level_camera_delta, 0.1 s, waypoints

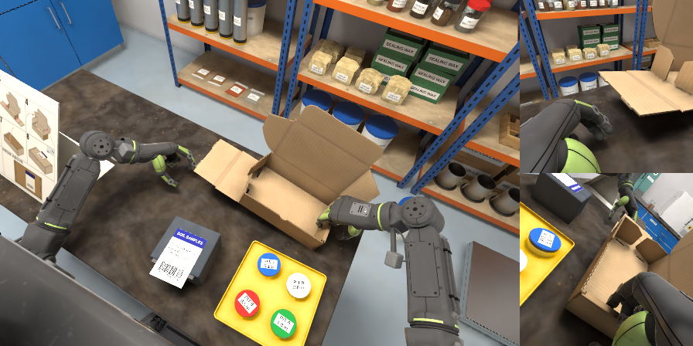R 228 655 308, -13 99 8, -88 -16 46, 24, tips 15 19 124, 15 74 126, 6 43 74, -10 40 66, -21 39 59. L -164 662 464, 52 81 -27, -58 10 -81, 50, tips 15 -14 125, 24 -79 125, 7 -79 125, -10 -40 66, -21 -39 59. Base. Camera 702, 6 81 59, 100 -7 0

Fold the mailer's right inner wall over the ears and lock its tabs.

R500506498498500499499t500500500i499500500m501499503l500500500 L520500490500500500501i500500499m499500500r500500500l500500499 B500500500
